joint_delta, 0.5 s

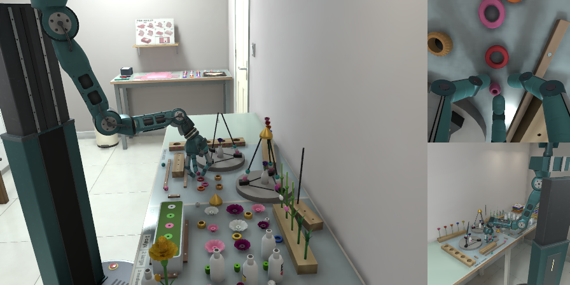R joints -50 10 80 -28 -61 -134, 377 289 17, 0 0 -100, -98 -19 0, 29, tips 0 -23 152, 20 11 152, -19 11 152. Torso joints 775. Base. Camera 951 -783 620, -39 85 -36, 91 41 -3

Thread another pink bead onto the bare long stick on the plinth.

R500500500500500500471t500509501i489493500m508496500 B500500500
